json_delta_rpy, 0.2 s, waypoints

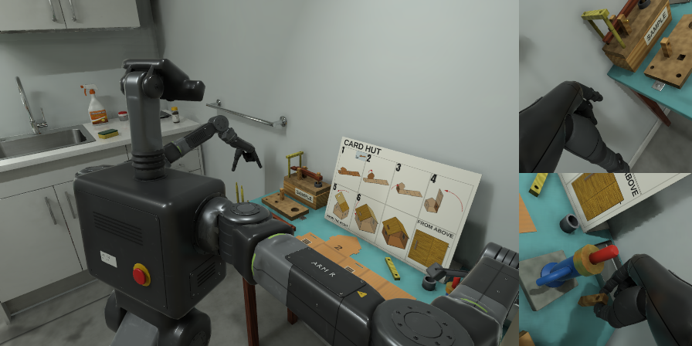R 294 -666 58, 2 -26 -97, 100 7 0, 4, tips 15 32 125, 16 58 126, 7 44 74, -10 40 66, -21 39 60. L 676 178 105, 0 0 -100, -65 76 0, 72, tips 15 12 123, 15 -106 124, 6 -43 74, -10 -40 66, -21 -39 59. Base. Camera -357 -504 623, 78 47 -41, 50 -87 -5

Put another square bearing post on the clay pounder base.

{"right": {"position": {"x": 1.7, "y": 1.9, "z": 16.2}, "rotation": {"roll": -0.2, "pitch": -0.1, "yaw": -0.5}, "grip": 0.00, "thumb": {"thumb_x": 1.1, "thumb_y": 8.2, "thumb_z": -2.1}, "index": {"index_x": 1.0, "index_y": -7.7, "index_z": -2.6}, "middle": {"middle_x": 0.0, "middle_y": 0.1, "middle_z": -5.1}, "ring": {"ring_x": 0.0, "ring_y": 0.0, "ring_z": -4.9}, "little": {"little_x": 1.2, "little_y": 0.5, "little_z": -4.8}}, "left": {"position": {"x": 0.0, "y": -0.1, "z": 0.0}, "rotation": {"roll": 0.1, "pitch": -0.2, "yaw": 0.7}, "thumb": {"thumb_x": -0.1, "thumb_y": -0.3, "thumb_z": 0.1}, "index": {"index_x": 1.0, "index_y": -0.1, "index_z": 0.5}, "middle": {"middle_x": -0.2, "middle_y": 0.1, "middle_z": 0.0}, "ring": {"ring_x": 0.0, "ring_y": -0.1, "ring_z": 0.2}, "little": {"little_x": 0.6, "little_y": -0.1, "little_z": 0.0}}, "base": {"forward": 0.7, "left": 0.7, "turn_left": 0.1}}
